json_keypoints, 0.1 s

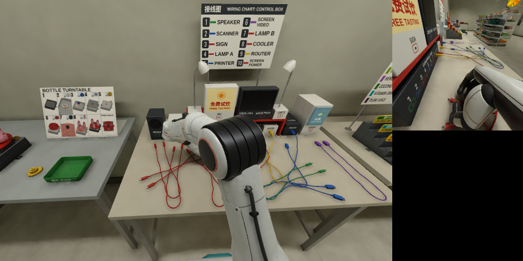R 654 50 13, 47 -18 -86, -35 -94 0, 11, tips 24 44 155, 25 90 157, 9 62 105, -14 57 94, -30 55 84. Base. Head -3 37. Camera 28 153 622, 80 -4 -60, -5 -100 0
{"arm": {"points": [596.7, 71.4, 116.5, 659.0, 64.7, 13.0, 648.3, 35.9, 13.1], "thumb": [24.0, 44.0, 154.9], "index": [24.8, 90.4, 156.8], "middle": [9.1, 61.6, 105.1], "ring": [-14.0, 56.8, 94.0], "little": [-30.1, 55.3, 84.4]}, "base": [0.0, 0.0, 0.000], "head": [-0.051, 0.644]}

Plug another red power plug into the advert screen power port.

{"arm": {"points": [597.1, 68.1, 114.5, 659.3, 60.9, 10.9, 648.4, 32.0, 11.0], "thumb": [24.0, 44.1, 154.9], "index": [24.8, 90.0, 156.7], "middle": [9.1, 61.7, 105.3], "ring": [-14.1, 56.7, 93.9], "little": [-29.8, 55.3, 84.3]}, "base": [0.1, 0.1, 0.000]}
